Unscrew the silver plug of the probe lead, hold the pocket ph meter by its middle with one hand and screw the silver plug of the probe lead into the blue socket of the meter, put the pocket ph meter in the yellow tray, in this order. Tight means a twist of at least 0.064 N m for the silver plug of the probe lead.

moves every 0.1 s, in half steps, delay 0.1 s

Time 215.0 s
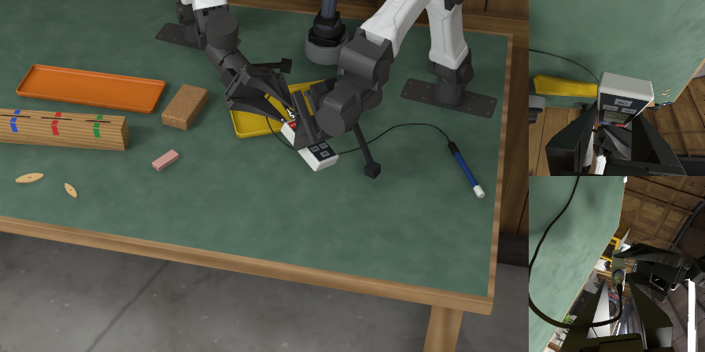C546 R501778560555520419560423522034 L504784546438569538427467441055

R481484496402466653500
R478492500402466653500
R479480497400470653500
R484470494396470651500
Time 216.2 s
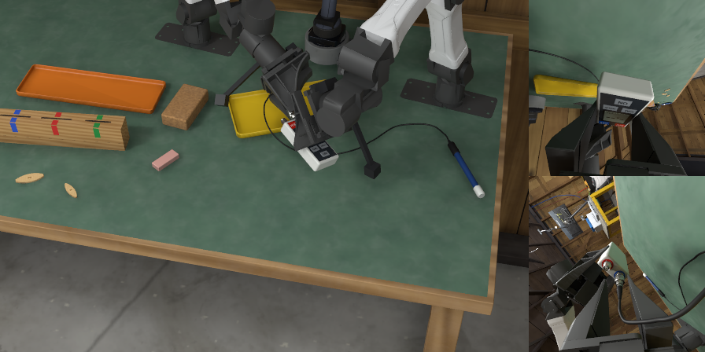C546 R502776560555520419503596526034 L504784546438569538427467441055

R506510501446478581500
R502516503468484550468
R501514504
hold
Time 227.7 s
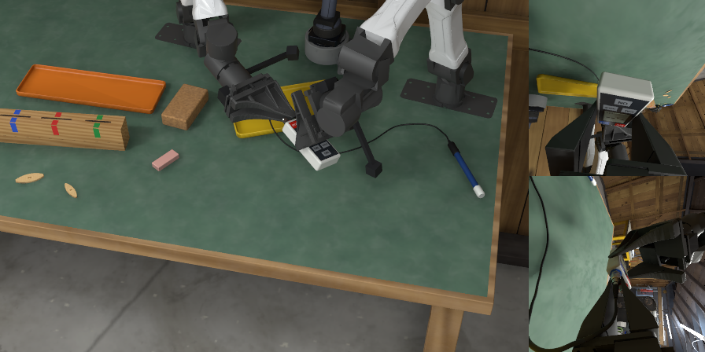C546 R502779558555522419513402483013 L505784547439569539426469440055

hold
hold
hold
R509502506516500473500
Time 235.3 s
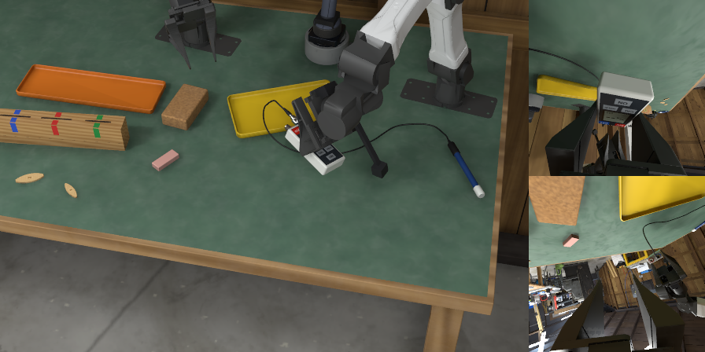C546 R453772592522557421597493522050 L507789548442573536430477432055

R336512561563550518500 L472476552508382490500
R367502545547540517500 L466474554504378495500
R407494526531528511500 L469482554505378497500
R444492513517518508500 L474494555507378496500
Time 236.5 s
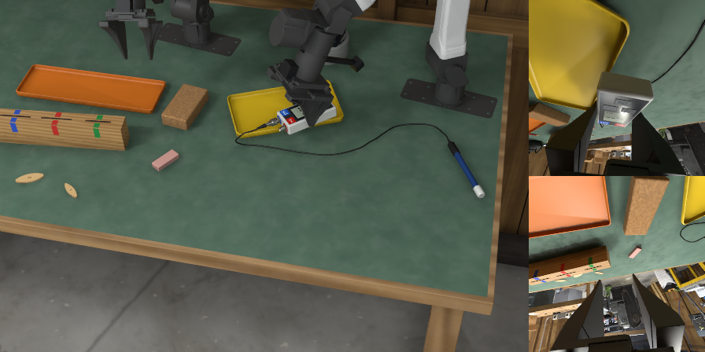C546 R422774599492582443599500487050 L504798582461589476545496411055

L483502533499458498500
L483496518497476499500
L486492507498488501500
hold
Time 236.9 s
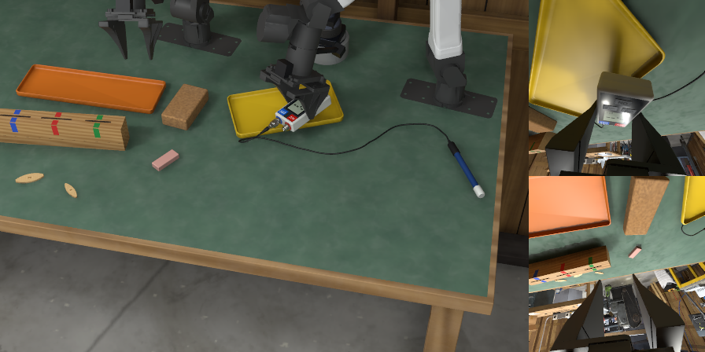C546 R422774599492582443599500487050 L502801589471591470564495423055

hold
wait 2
L496508512501504502500
L500520526504510502500
L497524543506518508500
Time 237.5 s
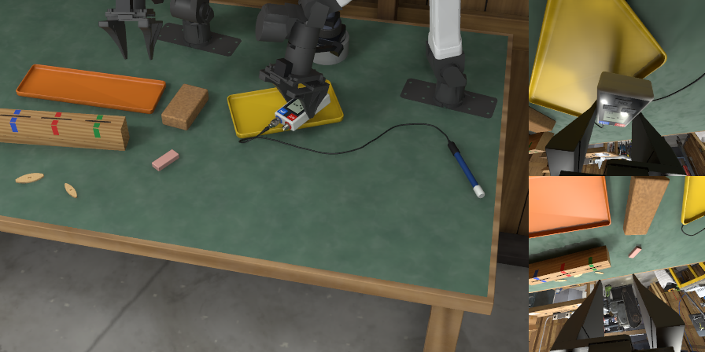C546 R422774599492582443599500487050 L502801590472591470565495424055

L493528558504524514500
L488520565503528519500
L480508564504528524500
L484512559504526521500
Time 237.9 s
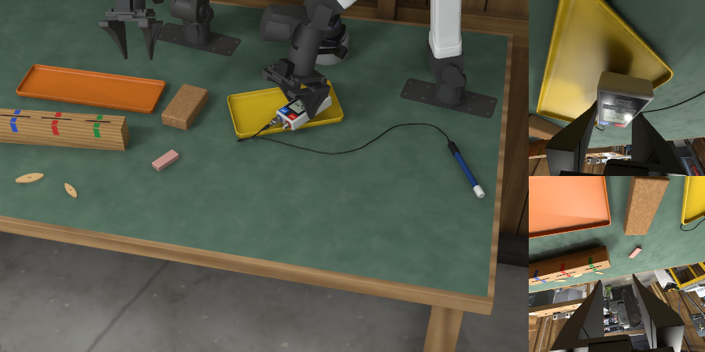C546 R422774599492582443599500487050 L502805596467590472559497419055

L492520549506520516500
L503538537506516506500
L513556527507512496500
L512552518504508495500
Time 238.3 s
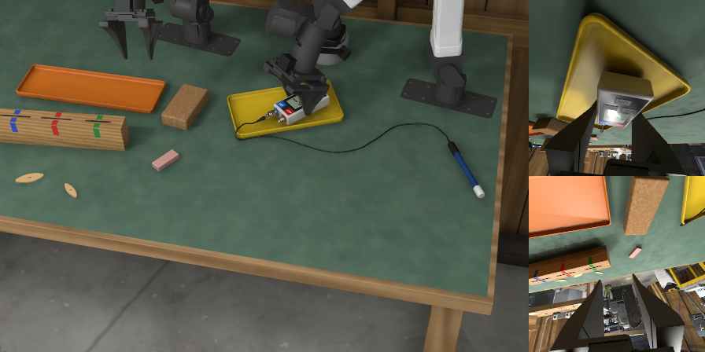C546 R422774599492582443599500487050 L502808601459588476553501415055

L516552513503506491500
L525554512
L530554513502506484500
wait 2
L530540509502504482500
L529528505502502482518
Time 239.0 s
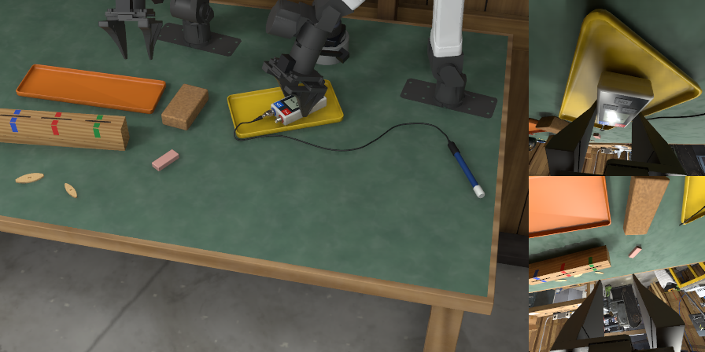C546 R422774599492582443599500487050 L500808602456587476552503415055

L529526505502500482500
L529524505
hold
L530522506
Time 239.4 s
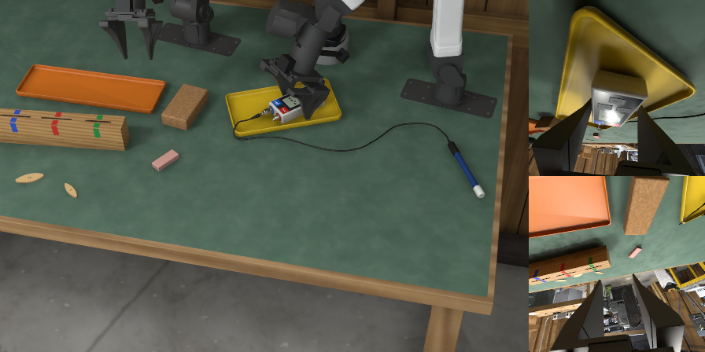C546 R422774599492582443599500487050 L500808601457587476553503415073

L539504508502496482500
L549482508502492482500
L564458513503492479500
L572428515500494478500
L565394515
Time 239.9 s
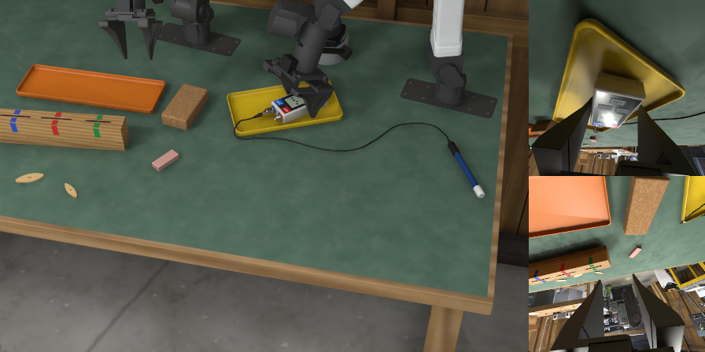C546 R422774599492582443599501487050 L504807602462589476555500416073

L545366513499498491500
L527360508499498498500
L516370506500498500500
L508398504499498503500
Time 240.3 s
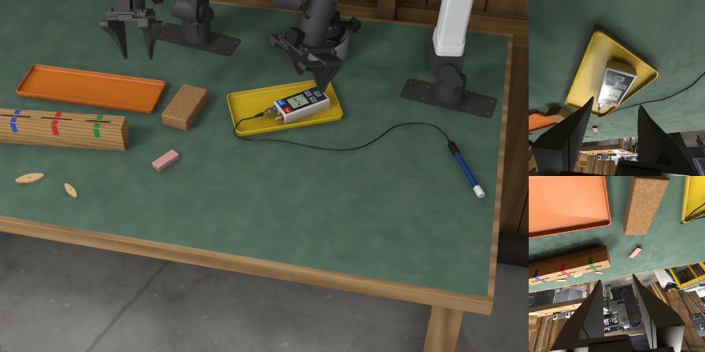C546 R422774599492582443599501487050 L507790604463590476554500416073

L501426504499498503500
L501454504499498503500
hold
hold
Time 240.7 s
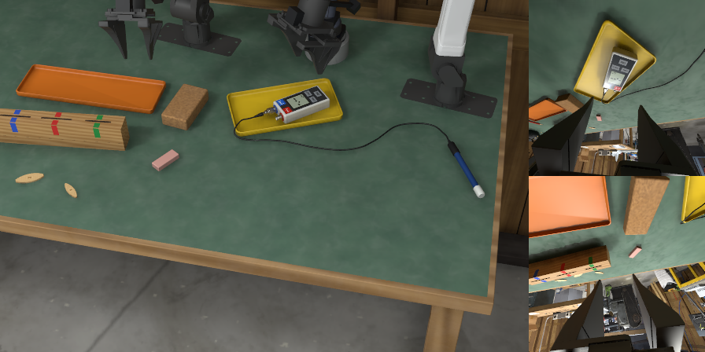C546 R422774599492582443599501487050 L507781604462589476554501416073

hold
hold
hold
hold
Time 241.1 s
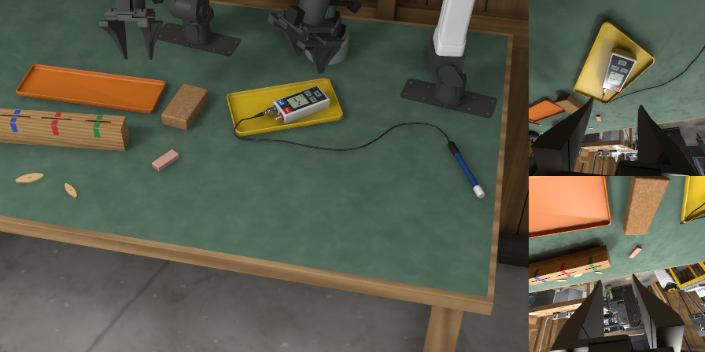C546 R422774599492582443599501487050 L507781604463590476554501416073

hold
hold
hold
hold
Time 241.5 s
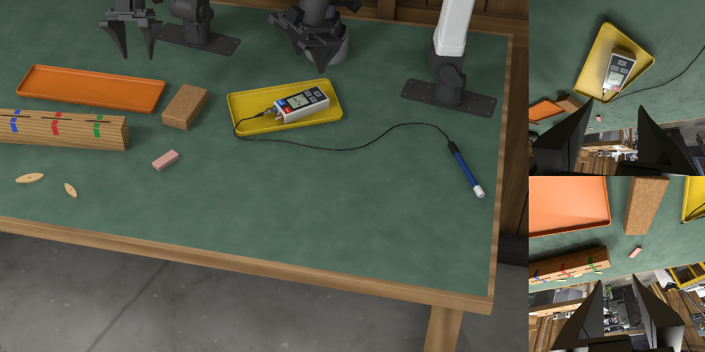C546 R422774599492582443599501487050 L507781604463590476554501416073

hold
hold
hold
hold
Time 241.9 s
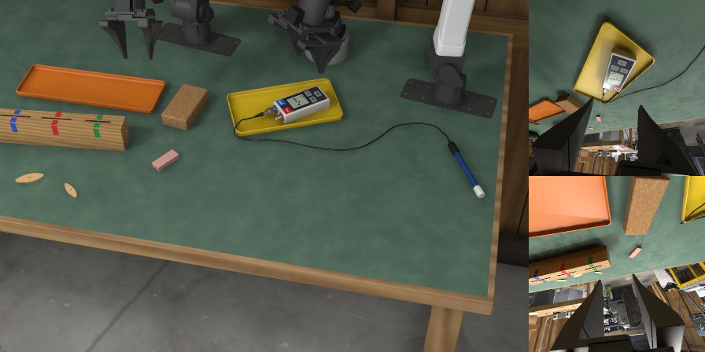C546 R422774599492582443599501487050 L507781604463590476554501416073

done
